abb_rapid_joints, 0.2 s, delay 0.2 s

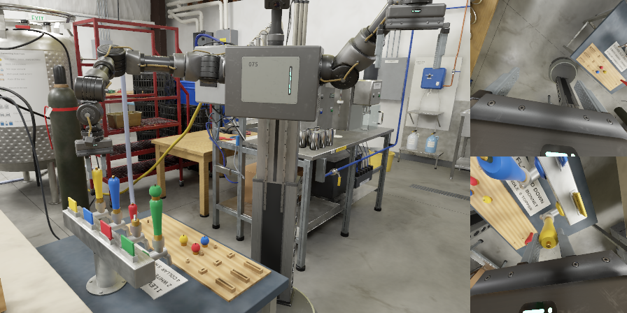R joints 102 59 -124 90 -66 6 -108, 490 -509 299, 0 0 -100, 74 -67 0, 33. L joints -29 147 38 89 -84 47 125, 493 397 671, 0 0 -100, 0 -100 0, 110. Torso joints 915. Base. Camera 1350 267 655, -92 -30 -26, -31 95 1
T_ROB_R: MoveAbsJ [101.6,59.4,-124.3,90.1,-65.9,6.0,-107.5], vmax, fine, tool0;
T_ROB_R: g_MoveTo 32.6;
T_ROB_L: MoveAbsJ [-28.7,146.8,38.1,89.1,-83.9,47.3,125.1], vmax, fine, tool0;
T_ROB_L: g_MoveTo 110.0;
Set_torso [915.3];
Set_base [0.0,0.0,0.0];

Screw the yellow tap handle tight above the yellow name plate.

T_ROB_R: MoveAbsJ [97.4,60.7,-116.8,89.5,-69.8,3.9,-53.7], vmax, fine, tool0;
T_ROB_R: g_MoveTo 0.1;
T_ROB_L: MoveAbsJ [-28.7,146.8,38.1,89.0,-84.0,47.4,125.0], vmax, fine, tool0;
Set_base [0.1,0.0,0.0];
